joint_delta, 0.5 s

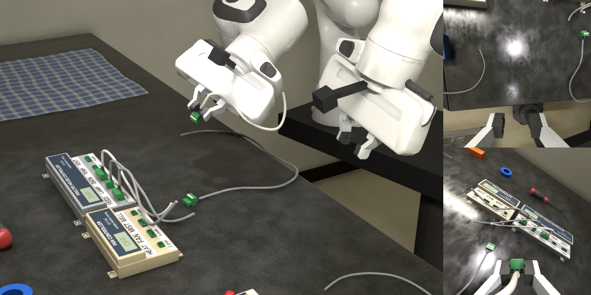R joints -25 33 52 107 -115 35 -98, 746 -110 161, 86 -1 -52, 21 -91 37, 14. L joints -57 58 88 105 -60 62 -144, 704 208 188, 24 -22 -95, -20 -96 18, 28. Camera 1434 773 598, -58 -70 -42, -76 65 -2

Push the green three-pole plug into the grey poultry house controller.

R437563475466592490566486 L475452488554414456509500
